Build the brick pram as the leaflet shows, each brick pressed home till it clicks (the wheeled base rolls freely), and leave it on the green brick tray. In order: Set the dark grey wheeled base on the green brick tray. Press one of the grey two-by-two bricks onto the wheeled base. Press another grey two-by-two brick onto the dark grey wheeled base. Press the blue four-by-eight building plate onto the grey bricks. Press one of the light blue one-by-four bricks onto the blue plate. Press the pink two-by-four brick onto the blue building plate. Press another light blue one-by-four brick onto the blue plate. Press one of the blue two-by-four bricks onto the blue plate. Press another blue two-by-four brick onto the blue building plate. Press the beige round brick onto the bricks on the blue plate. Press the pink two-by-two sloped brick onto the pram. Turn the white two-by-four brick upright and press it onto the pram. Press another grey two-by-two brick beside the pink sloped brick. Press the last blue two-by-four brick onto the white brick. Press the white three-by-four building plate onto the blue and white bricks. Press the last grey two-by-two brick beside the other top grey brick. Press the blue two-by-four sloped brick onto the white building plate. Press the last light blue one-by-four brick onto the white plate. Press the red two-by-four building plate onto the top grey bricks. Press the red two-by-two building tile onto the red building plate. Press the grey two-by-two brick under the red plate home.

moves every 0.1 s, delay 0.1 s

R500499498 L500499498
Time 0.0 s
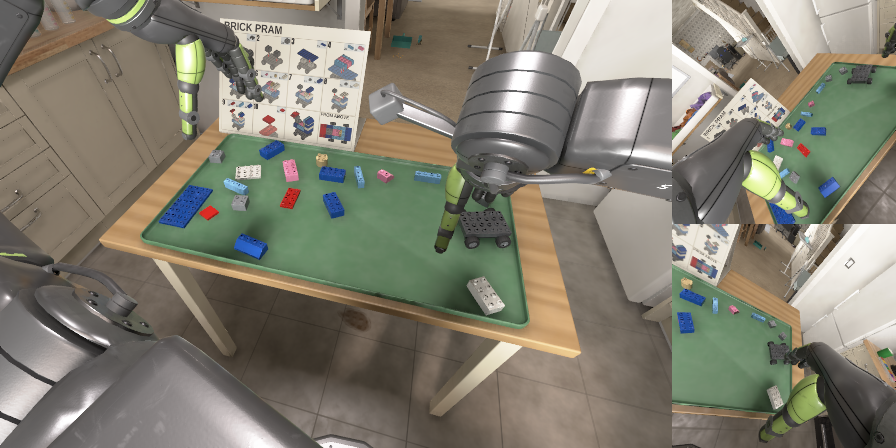C548 R540578323500600499553501585096t515488623i521606624m504606625r487607622l472604602e595529265 L462554349501600500447501415096t515512623i521394624m504394625r488393622l472396602e392552310 E533548

R500496498 L500496498
R500490499e499491501 L501489499e500491500
R501481499e499482501 L501480499e500483500
R501475499e499476500 L501474499e500477500
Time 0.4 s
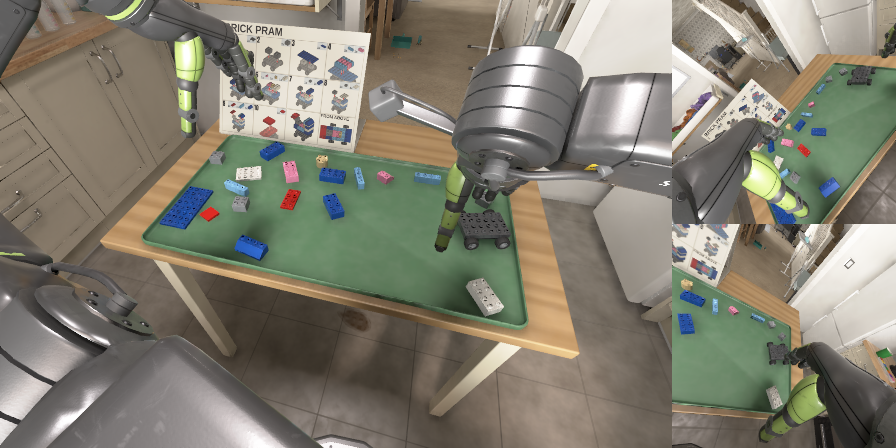C548 R540577323500600499553501585096t515488623i521606624m504606625r487607622l472604602e595528265 L462553349501600500447500415096t515512623i521394624m504394625r488393622l472396602e392551309 E533548

R501473498e499476500 L501472498e499474499
R500474498e499477500 L500474498e500477500
R500477498e499478501 L500477498e500481501
R500482499e499481501 L501482498e501486502
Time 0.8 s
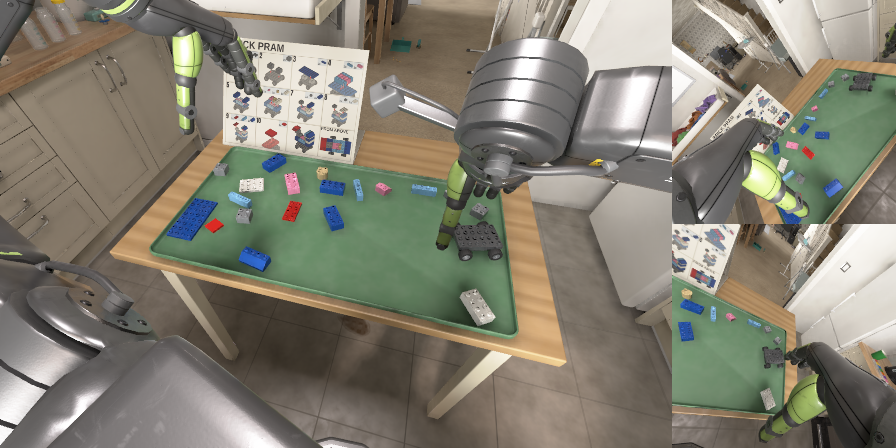C548 R540576323500600499553501585096t515488623i521606624m504606625r487607622l472604602e594528265 L462552349501600500447500415096t515512623i521394624m504394625r488393622l472396602e392549309 E533548

R500489499e499487502 L501489499e502494503
Le501501503
L500499498
hold
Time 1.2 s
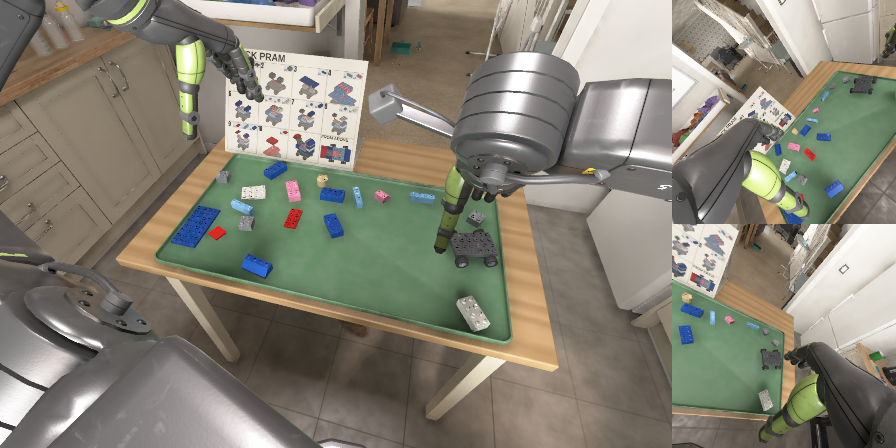C548 R540578323500600499553501585096t515488623i521606624m504606625r487607622l472604602e594529265 L462554349501600500447500415096t515512623i521394624m504394625r488393622l472396602e392552310 E533548

hold
hold
B502503504
B506512514
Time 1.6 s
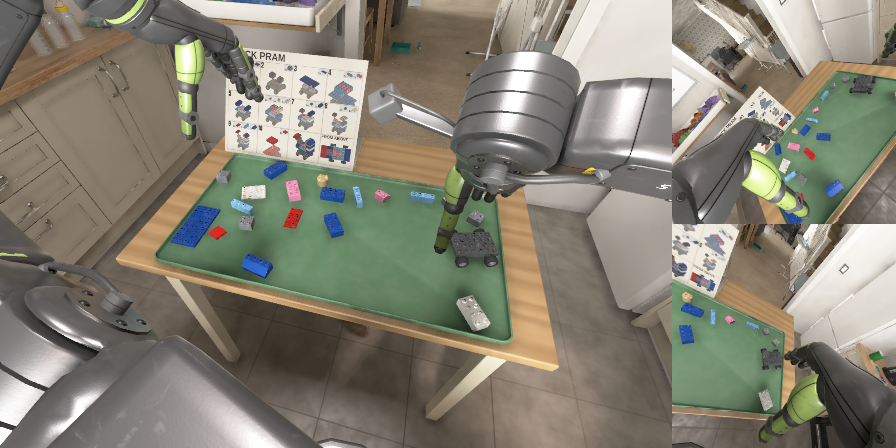C548 R540578323500600499553501585096t515488623i521606624m504606625r487607622l472604602e594529265 L462554349501600500447501415096t515512623i521394624m504394625r488393622l472396602e392552310 E533548

B512524527
B517536540
B520544549
B522549554
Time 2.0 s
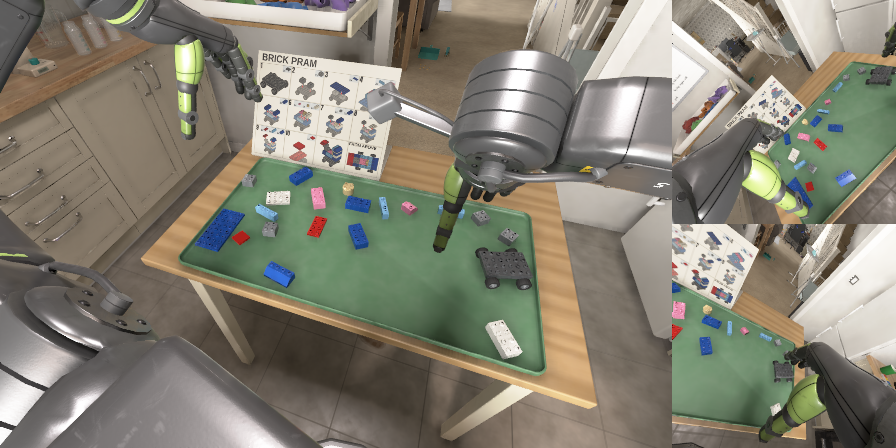C548 R539578324500600499553501585096t515488623i521606624m504606625r487607622l472604602e593529266 L462554350500600500447500415096t515512623i521394624m504394625r488393622l472396602e391553311 E533548

B523549555
B521547553
B518541547
B515532536
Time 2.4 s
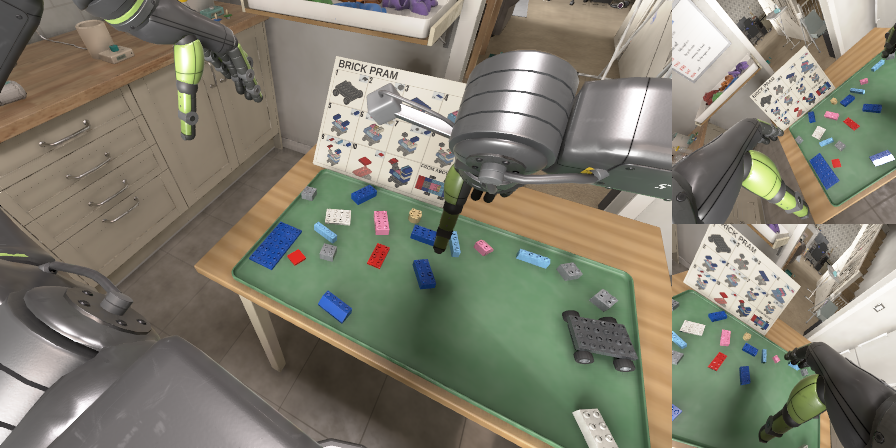C549 R540578322501600499553501585096t515488623i521606624m504606625r487607622l472604602e595528263 L462554348501600500447500415096t515512623i521394624m504394625r487393622l472396602e392552308 E533548

B510521524
B504509511
hold
hold
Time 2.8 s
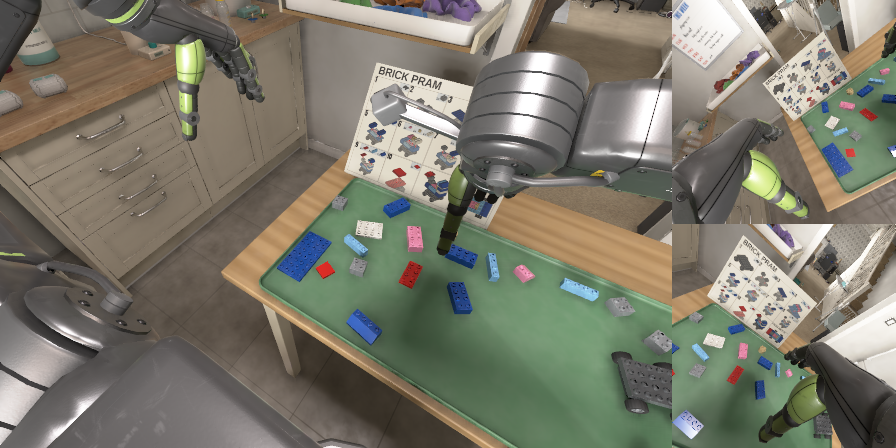C549 R541578322501600499553501585096t515488623i521606624m504606625r487607622l472604602e596528263 L463554348501600500447500415096t515512623i521394624m504394625r488393622l472396602e393551308 E533548

hold
hold
hold
hold
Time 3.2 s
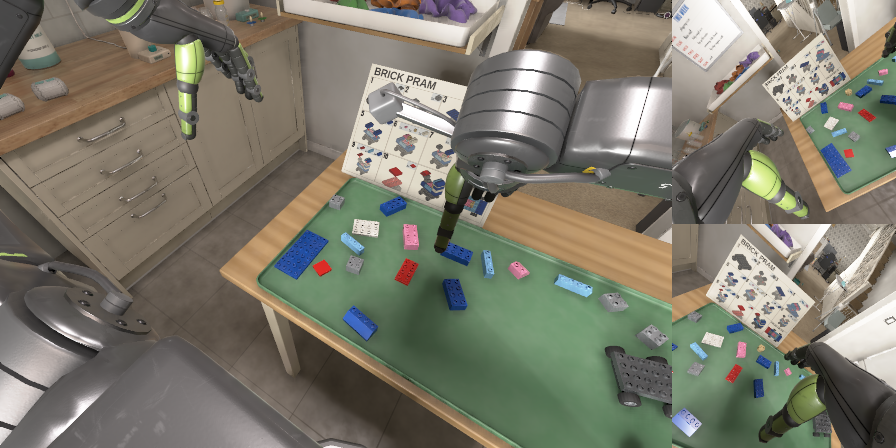C548 R540578323500600499553501585096t515488623i521606624m504606625r487607622l472604602e594529265 L462554349501600500447500415096t515512623i521394624m504394625r488393622l472396602e392552310 E533548

hold
hold
hold
E499500
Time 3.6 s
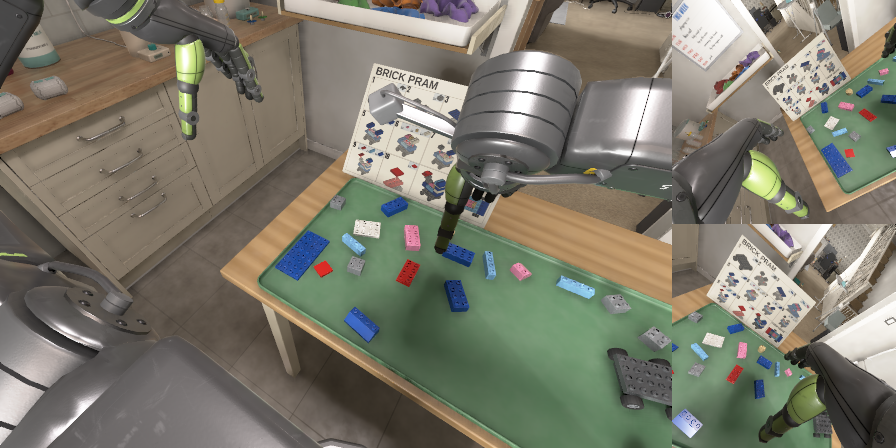C548 R540578323500600499553501585096t515488623i521606624m504606625r487607622l472604602e594529265 L462554349501600500447500415096t515512623i521394624m504394625r488393622l472396602e392552310 E533548

E483504
E455510
E422517
E400521
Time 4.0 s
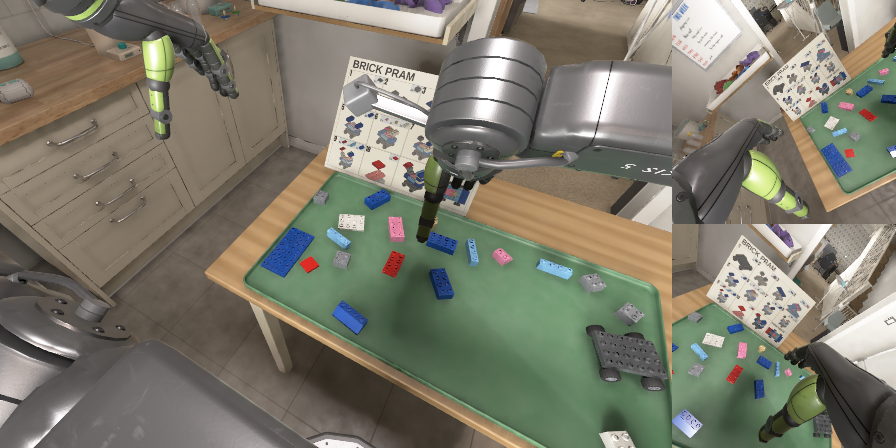C550 R526577328501600499540501592096t515488623i521606624m504606625r487607622l472604602e588528279 L445553342501600500460500408096t515512623i521394624m504394625r488393622l472396602e381551293 E524550

R501499498 E396522
E414518
E446512
hold
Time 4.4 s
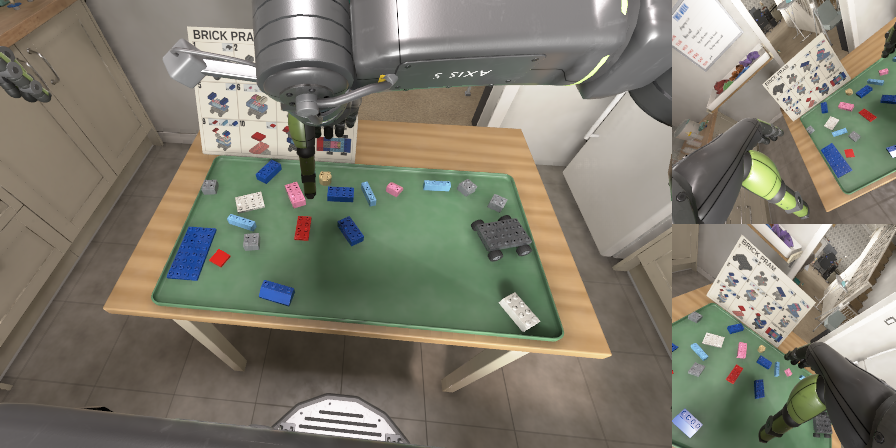C555 R487576332501600499502501600096t515488623i521606624m504606625r487607622l472604602e563526310 L407552314501600500498500400096t515512623i521394624m504394625r488393622l472396602e367550245 E502555

hold
L501499499
hold
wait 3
R501500498499500501500
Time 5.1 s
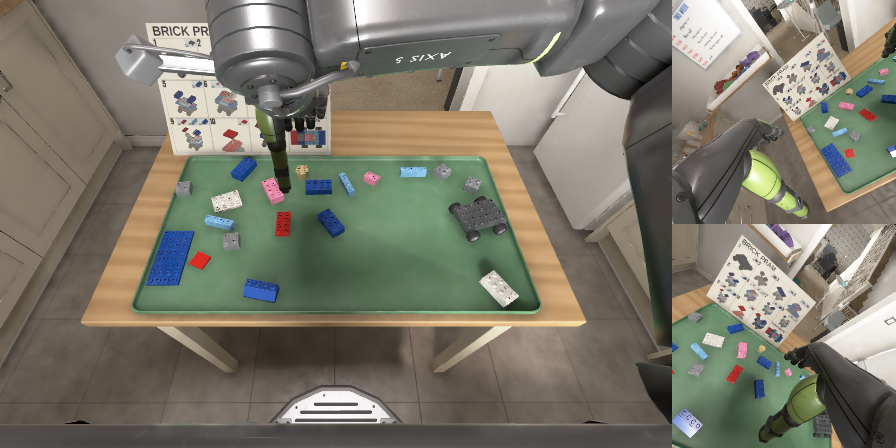C555 R484576332501600499499501600096t515488623i521606624m504606625r487607622l472604602e561526312 L404552311501600500501500400096t515512623i521394624m504394625r488393622l472396602e366550240 E500555

R500502495497500502500
R498505491494500504500
R497508488490500506500e504507502
R496510484487500508500e506509502
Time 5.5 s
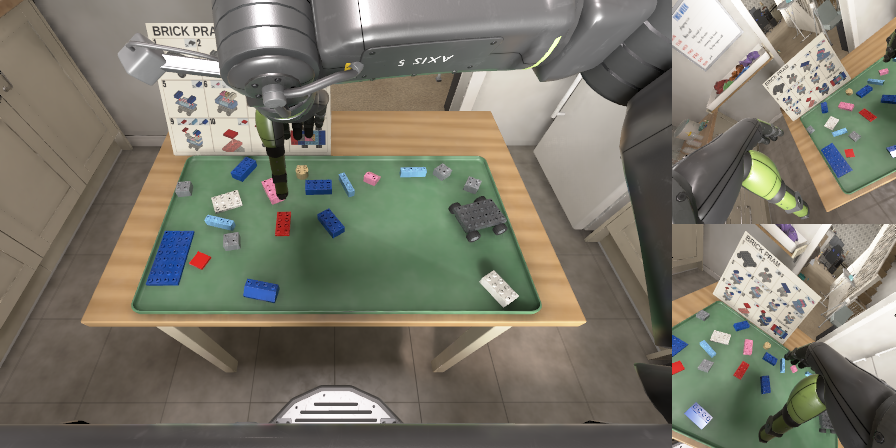C555 R482578328495599490499510600096t515488623i521606624m504606625r487607622l472604602e562529313 L404552311501600500501500400096t515512623i521394624m504394625r488393622l472396602e366550240 E500555

R494511479484501510500e508513503
R492511474481502512500e509516503
R491508471478502514500e512520503
R490505468475503516500e514522502
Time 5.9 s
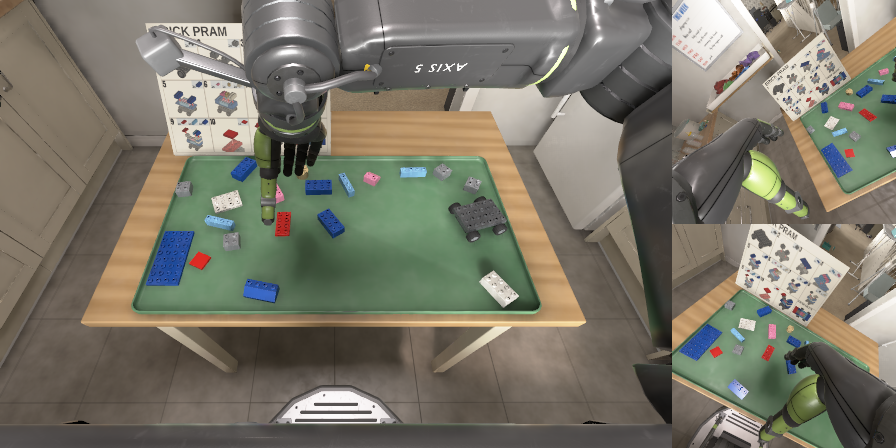C555 R478583317478591464497537593096t515488623i521606624m504606625r487607622l472604602e566535314 L404552311501600500501500400096t515512623i521394624m504394625r488393622l472396602e366550240 E500555

R490500465471505518500e517523501
R489494464468506519500e518526500
R489487465466508520500e518529499
R490479468463510521500e519533497
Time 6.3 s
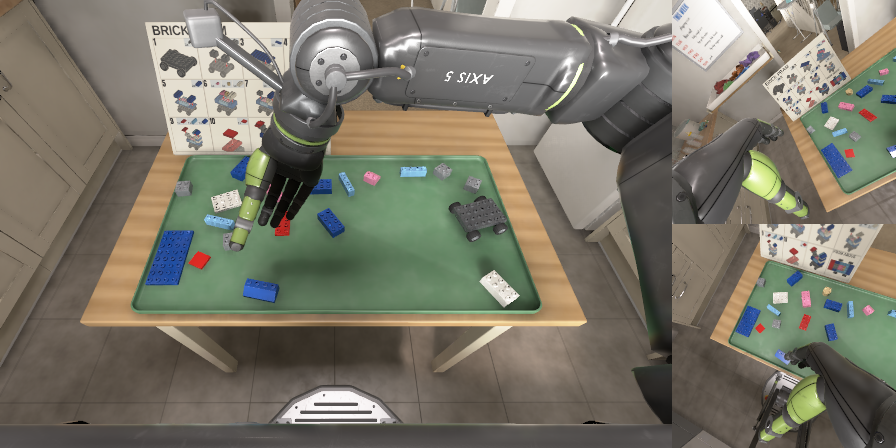C555 R472579301452556432489573568096t515488623i521606624m504606625r487607622l472604602e574546314 L404551311501600500501500400096t515512623i521394624m504394625r488393622l472396602e366549240 E500555

R492470474461512521500e520533495
R496464482458513521500e522534492
R500458492455515521500e523535489
R505455504453517520500e524535486
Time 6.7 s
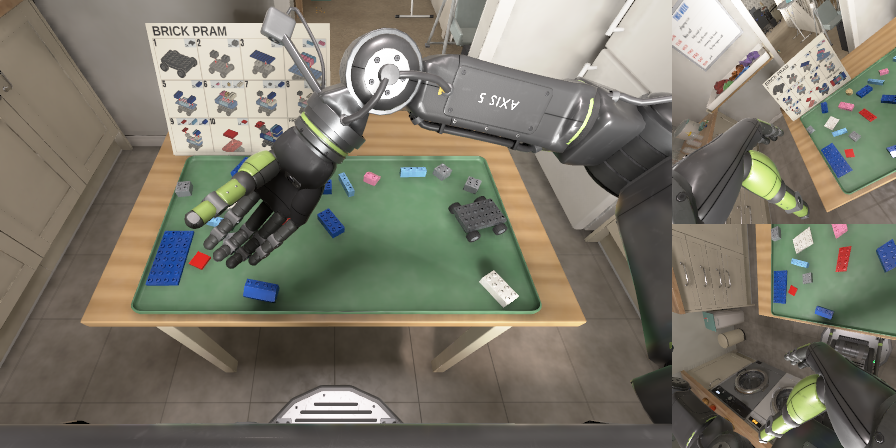C555 R468562293430492429471594517096t515488623i521606624m504606625r487607622l472604602e583560311 L404552311501600500501500400096t515512623i521394624m504394625r488393622l472396602e366550240 E500555

R510455517452518519500e522534484
R516457530450519518500e523533481
R523462542449520518500e522531479
R530470553449520517500e522528477
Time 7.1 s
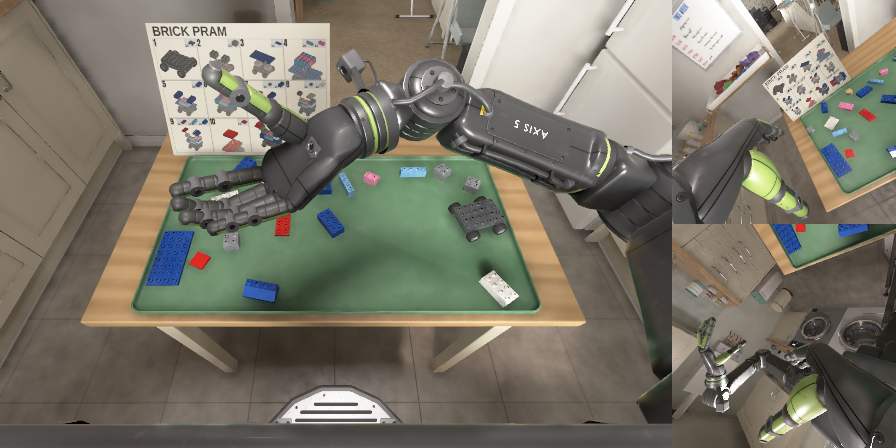C555 R474542307426436480445575464096t515488623i521606624m504606625r487607622l472604602e593574303 L404551311501600500501500400096t515512623i521394624m504394625r488393622l472396602e366550240 E500555

R536480562449520516500e521525476
R541491566449521515500e521522475
R546504567449521514500e519519475
R550515564450521512500e518515476
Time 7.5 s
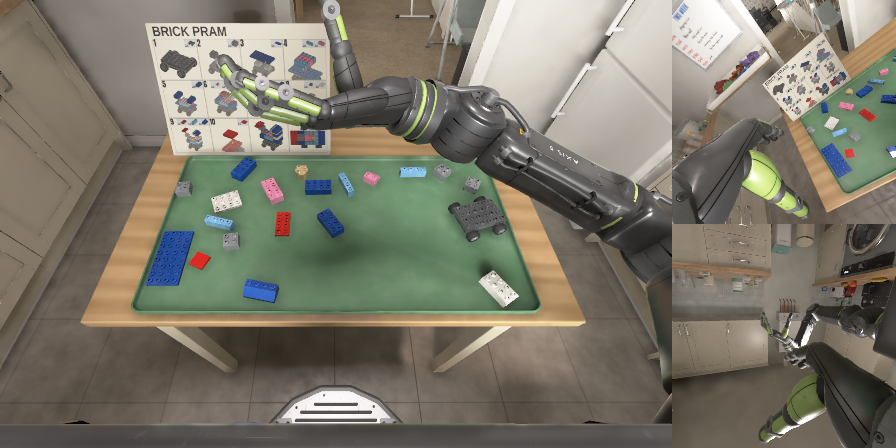C555 R491538338446435553419523446096t515488623i521606624m504606625r487607622l472604602e602582293 L404552311501600500501500400096t515512623i521394624m504394625r488393622l472396602e366550240 E500555

R552525559451520511500
R554534550452519510500
R554542541453519509500e514506480
R553547530453518507500e513505481
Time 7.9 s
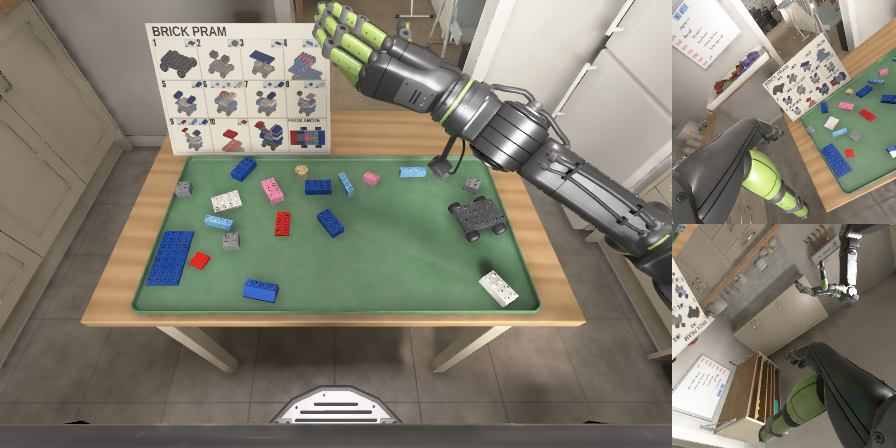C555 R514554363474486596406479472096t515488623i521606624m504606625r487607622l472604602e610585284 L404552311501600500501500400096t515512623i521394624m504394625r488393622l472396602e366550240 E500555

R550549518454515506500e512502483
R546547507456514506500e512499485
R542544497459513505500e510498487
R538540488461511504500e510497488
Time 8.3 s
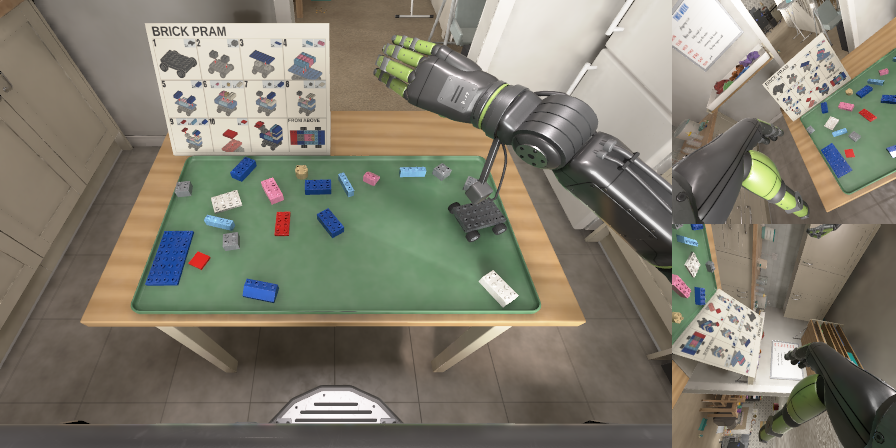C555 R534577367492548588407466511096t515488623i521606624m504606625r487607622l472604602e615585277 L404551311501600500501500400096t515512623i521394624m504394625r488393622l472396602e366550240 E500555

R534535482464510504500e509495489
R530529477466510504500e508495490
R527523474469509503500e507494492
R523518472472507502500e507495493
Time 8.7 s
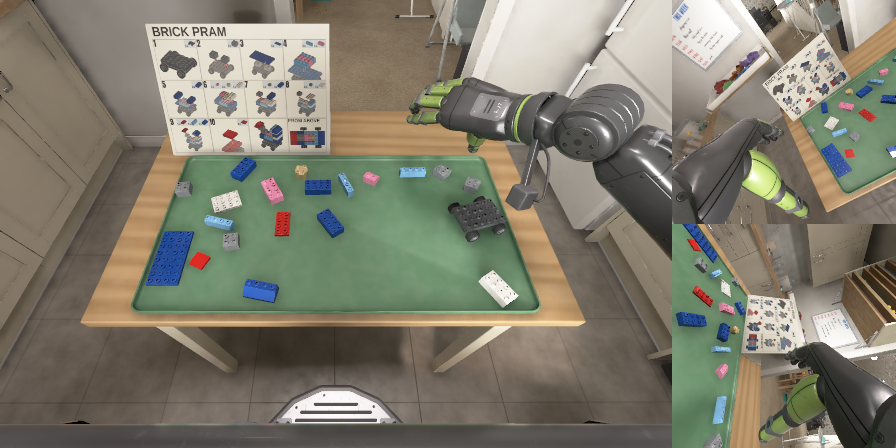C555 R548592357499585553412474540096t515488623i521606624m504606625r487607622l472604602e619583272 L404552311501600500501500400096t515512623i521394624m504394625r488393622l472396602e366550241 E500555

R520513472474506502500e506495494
R518509472477505501500e505495495
R515506474480504501500e504495495
R513504476482503501500e504495496
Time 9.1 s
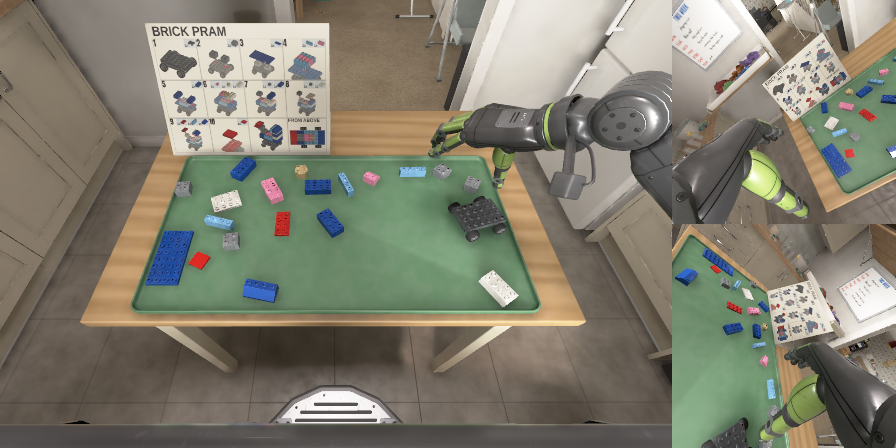C555 R556598344500598521416489553096t515488623i521606624m504606625r487607622l472604602e621581269 L404551312501600500501500400096t515512623i521394624m504394625r488393622l472396602e366550241 E500555

R511501479485503501500e503496497
R509500483489502500500e502498498
R507500486492501500500e501498498
R505500490494501500500
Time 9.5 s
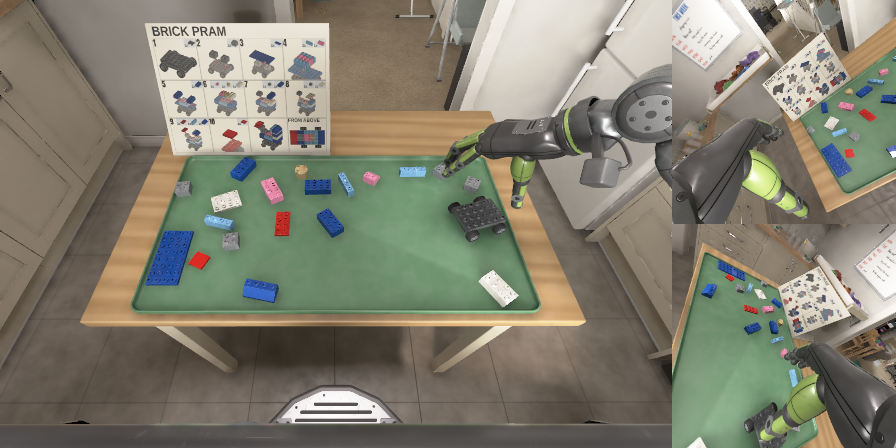C555 R559598336500600503418498557096t515488623i521606624m504606625r487607622l472604602e622580268 L404551312501600500501500400096t515512623i521394624m504394625r488393622l472396602e366550241 E500555

R503499494496501500500
hold
hold
hold
hold
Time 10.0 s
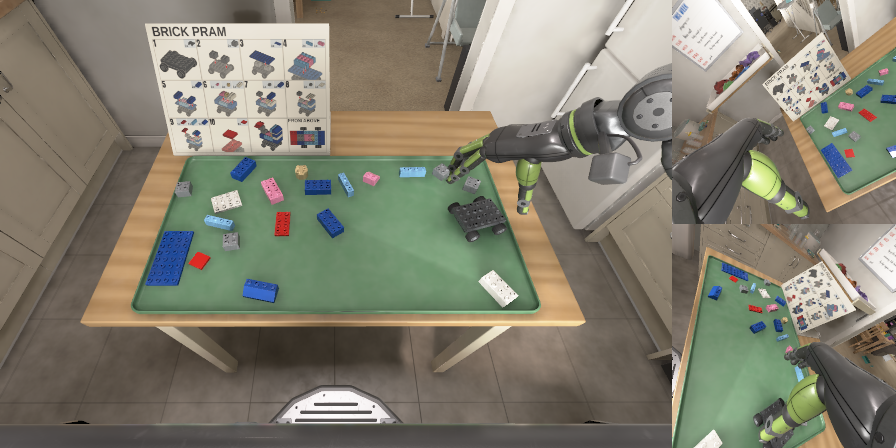C555 R560599334500600500418500557096t515488623i521606624m504606625r487607622l472604602e623579267 L404552312501600500501500400096t515512623i521394624m504394625r488393622l472396602e366550241 E500555

hold
R500498498
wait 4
Li501500500r500508501l500501501
Li502500500m501500500r500538496l502520507
Li502500500m502500500r502563471l505552498
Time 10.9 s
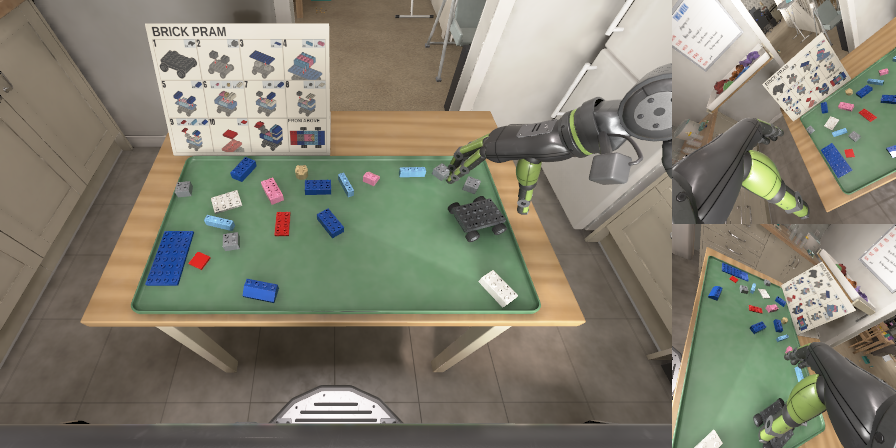C555 R560598334500600500418500557096t515488623i521606624m504606625r487607622l472604602e623579267 L404552312501600500501500400096t515512623i522394624m504394625r488398622l472397603e366550241 E500555

Lr502554450l507562471
Lr502527451l505541452
Lr501505473
Ll500500485
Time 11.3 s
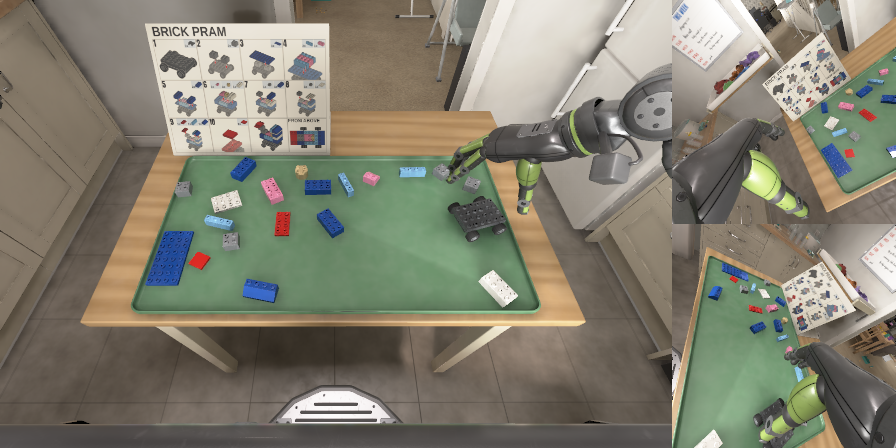C555 R560598334500600500418500557096t515488623i521606624m504606625r487607622l472604602e623579267 L404552312501600500501500400096t515512623i523394624m506394625r490460571l479462570e366550241 E500555

Lr500499497l501500498
Ll501500498
Ri501500500r500492501l500499501
Ri502500500m501500500r500462496l502480507 Ll500500498
Ri502500500m502500500r502437471l505448498 Ll500500499
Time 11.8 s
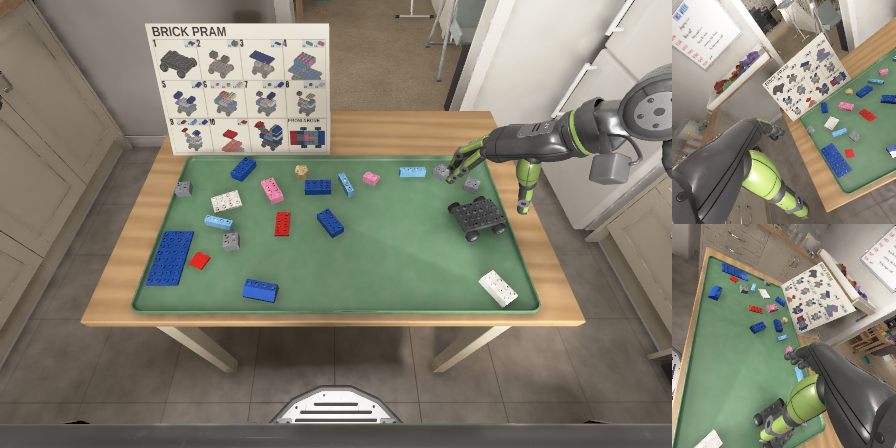C555 R560598334500600500418500557096t515488623i522605624m504606625r487593623l472599605e623579267 L404552312501600500501500400096t515512623i523394624m506394625r490459566l479461561e366550241 E500555

Rm502500500r502446450l507438471 Ll500500499
Rr502473451l505459452
Rr501495473l502486464
Rl500500482
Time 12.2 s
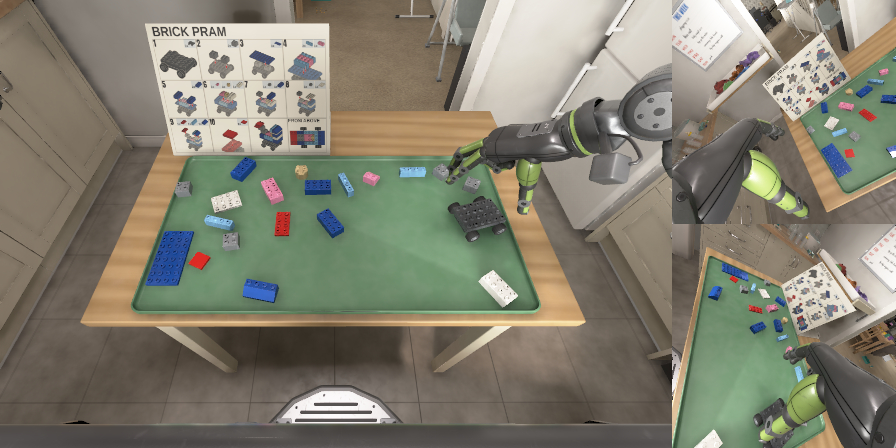C555 R560598334500600500418500557096t515488623i523606624m506606625r490540569l478538566e623579267 L404552312501600500501500400096t515512623i523394624m506394625r490459566l479461560e366550241 E500555

Rr500501497
R503499502t500511501i501492501m500488500r500501498 L502502500500501500500t500489501i501515501m500512500
R507499507500502500500t500512501 L505507502500502500500t500488501
R515499516500506500500t500507501i500493501m500495500l501500499 L511517505500505500500t500487501i500513500m500512500
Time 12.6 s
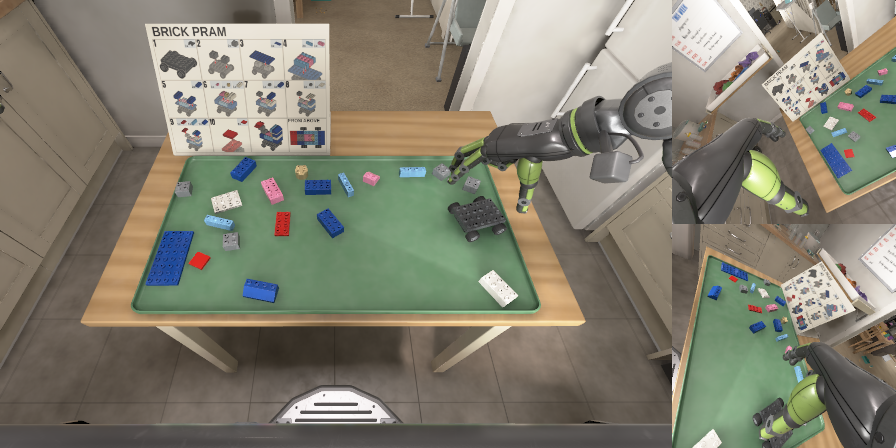C555 R561598336500600500419500558087t515496624i524599625m506597625r490540566l478539560e623579268 L405553312501600500500500400083t515504624i524407626m506403625r490459566l479461560e366551241 E500555

R525499528500511500500t500501500m501500500 L518529509500510500500t500488500i500511500m500512500
R532502536500517500500t500507501i500496501m500496500r500500499 L524538513500515500500t500487500i500511500m500512500
R534508539500522500500t500502500i500497500m500497500r500499500 L526544516500519500500t500489500i500505500m500512500
R527521531501524500500t500510501i500496500m500495500r500500499l500501499 L527545515501521500500t500496500i500504500m500505500
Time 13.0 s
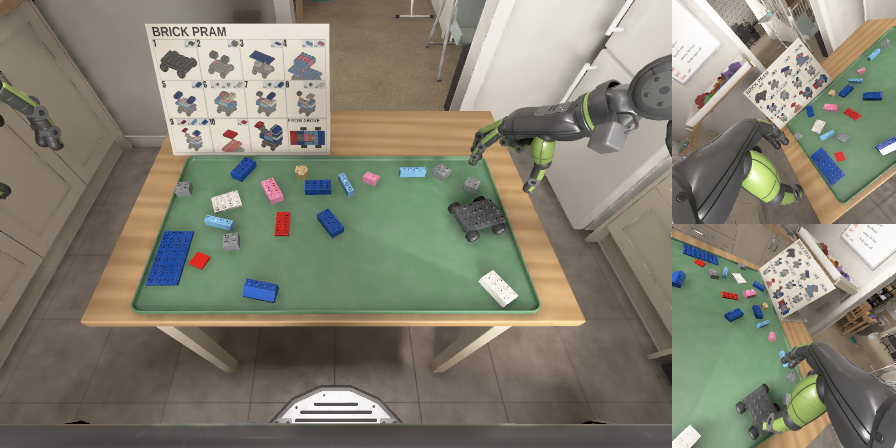C555 R573600350499600499435500576077t515502625i524594626m506594625r490540566l479539560e621579271 L414569318500600500479500402056t515489624i524419625m506417625r490459566l479461560e366558243 E500555

R516537516501523500500t500498499i500500499m500501500r500500501l500501500 L526543514501522500500t500497500m500504500
R507548505501521499500m500501500 L525541513501523500500t500491499i500506499m500504499r500500499l500500499e505520515
R502550500501519499500t500495499r500500501l500500501 L525541514501524499500t500499500i500501500m500501500r501500500
R499545499501515500500 L528544516501525499500t500501500
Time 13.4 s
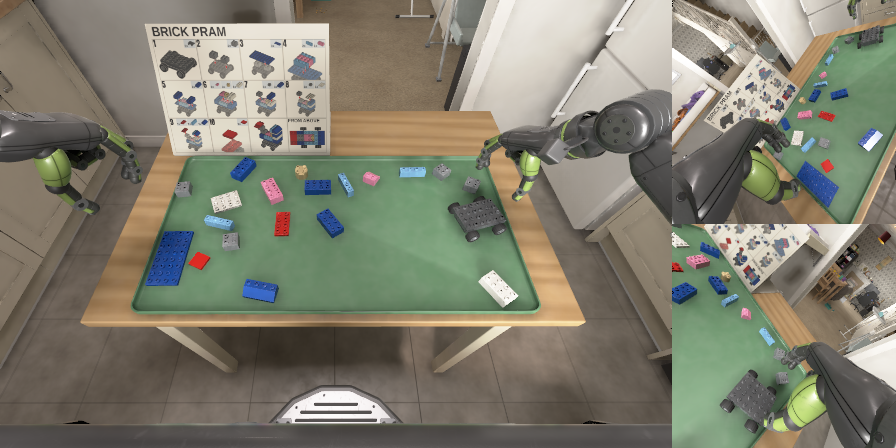C555 R578618355500600500462500592079t515500624i524594625m506594625r490540566l479540560e620585267 L425588324500600500447500415045t515483624i524423625m506422625r490460566l478461559e368568249 E500555

R499532499501508500500 L527546517501523500500t500503500r500500501l501500500
R500518499500503500500 L527545516501521500500t500501500
R501507499 L525541514501518500500
L521534512501513500500
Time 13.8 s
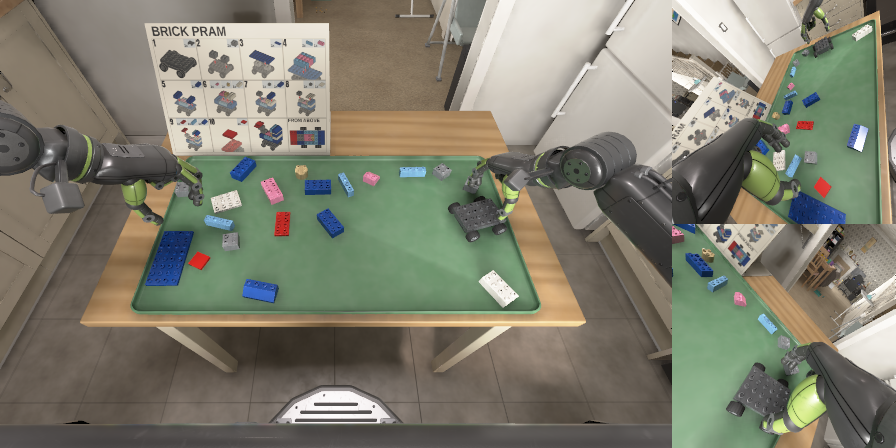C555 R578628355499600500469500595079t515500624i524594625m506594625r490540566l479539560e619589264 L436608331500600500423500436050t515486624i524421625m506421625r490460566l479461559e376584259 E500555

L515523508500508500500
L508513503500504500500
L503505500
hold
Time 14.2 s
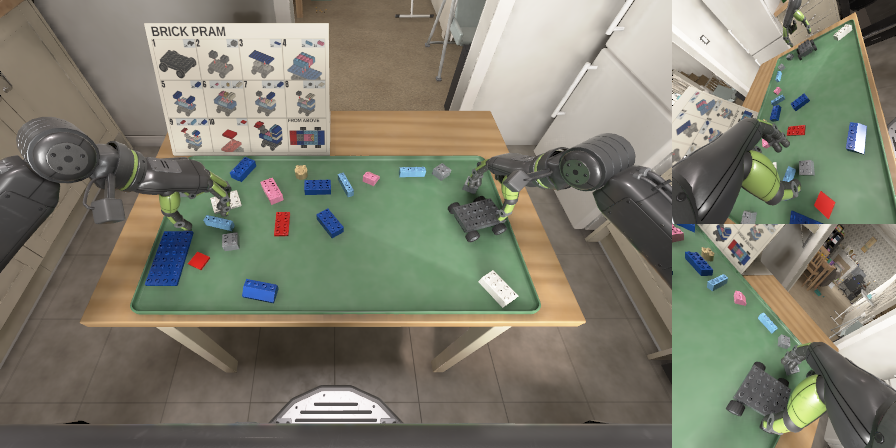C555 R578628355499600500469500595080t515500624i524594625m506594625r490540566l479539560e619589264 L440615334500600500418500442050t515486624i524421625m506421625r490460566l479461559e380589262 E500555

hold
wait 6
L499498499
hold
hold
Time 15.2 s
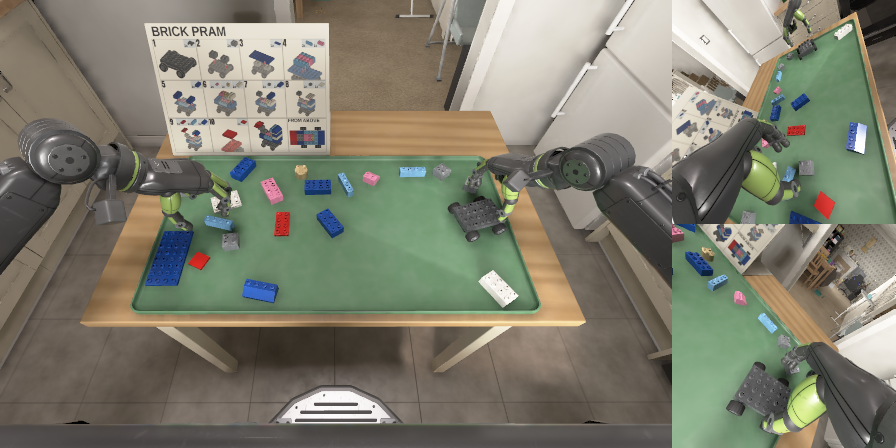C555 R578628355500600500469500595080t515500624i524594625m506594625r490540566l479539560e619589264 L440615334500600500419500442050t515486624i524421625m506421625r490460566l479461559e380589262 E500555

hold
R499507498500501500500
R499516498
R500523498500501500500
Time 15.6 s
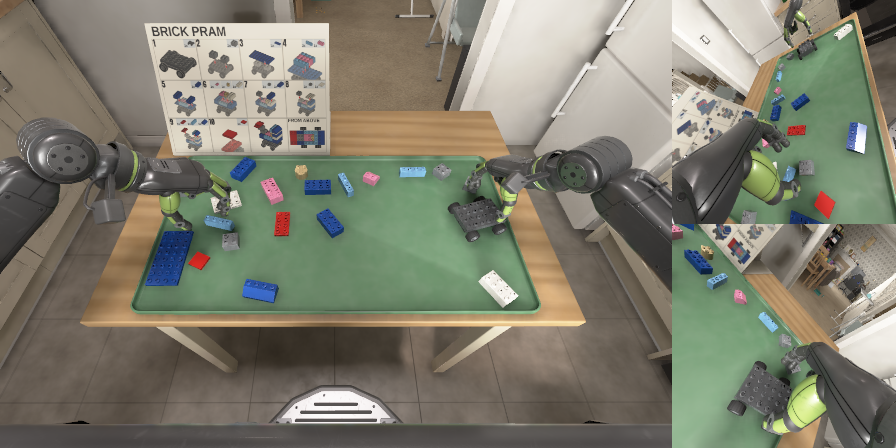C555 R578632355499600500470500595080t515500624i524594625m506594625r490540566l479539560e618590264 L440615334500600500419500442050t515486624i524421625m506421625r490460566l479461559e380589262 E500555

R500524498
R500519498
R500511499
R500504500
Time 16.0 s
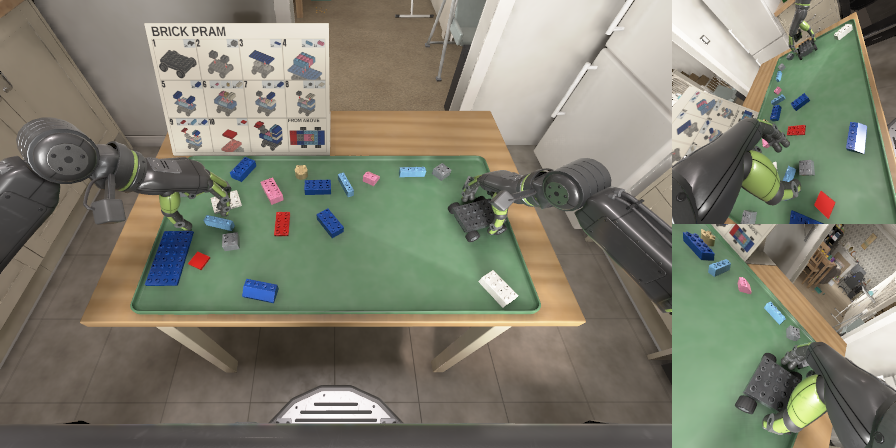C555 R578640354499600500470500595080t515500624i524594625m506594625r490540566l479539560e617593262 L440615334500600500419500442050t515486624i524421625m506421625r490460566l479461559e380589262 E500555

hold
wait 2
Rt500506500i500494500m500495500
hold
Rt500506500i500494500m500495500
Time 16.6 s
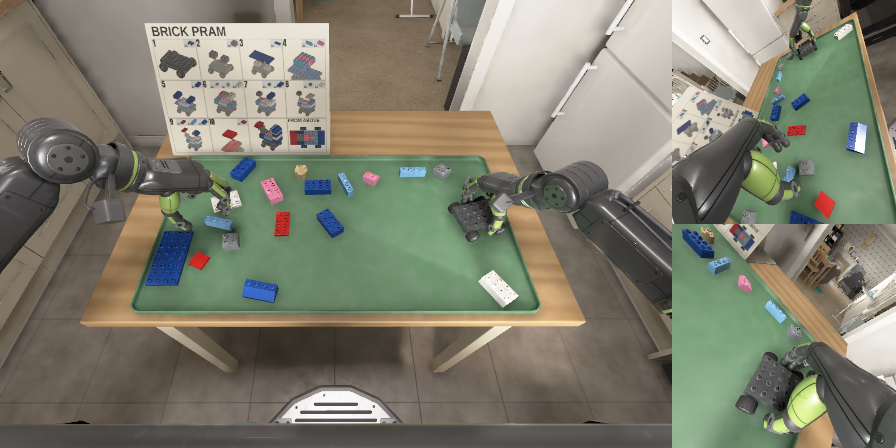C555 R578640355499600500470500596071t515504624i524590625m506591625r490540566l479539560e617593263 L440615334500600500419500442050t515486624i524421625m506421625r490460566l479461559e380589262 E500555

Rt500506500i500494500m500495500
Rt500505500i500494500m500495500
Rt500505500i500494500m500495500
Rt500499500i500499500m500495500
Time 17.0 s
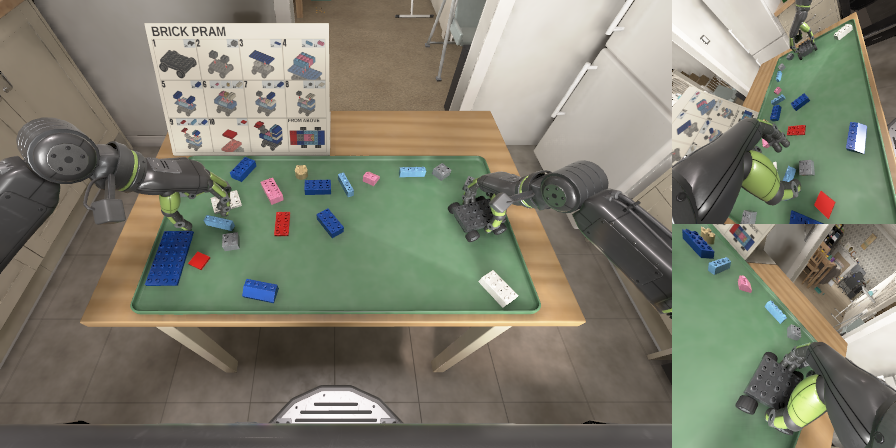C555 R578640355499600500470500596062t515508624i524584625m506585625r490540566l479539560e617593263 L440615334500600500419500442050t515486624i524421625m506421625r490460566l479461559e380589262 E500555

Rt500499500m500495500
Rt500506500i500497500m500498499r500500499l500500499
Rt501517499i499493500m500496499r500500497l500500498 L500499498
Rt501525497i499490499m500492498l501500497
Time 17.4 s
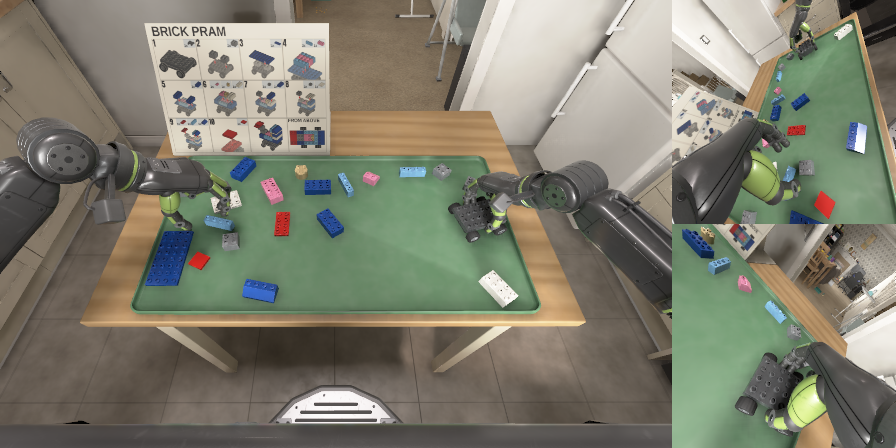C555 R578640355499600500470500596060t515509624i524583625m506584625r490540565l478539559e617593262 L440615334500600500419500442050t515486624i524421625m506421625r490460566l479461559e380589262 E500555

Rt501524497i499489499m500490498r500500497
R500495499t501523497i499487499m500489498r500500497l501501497
R499489499r500500497
R492483496501498500500r500500497l500500498
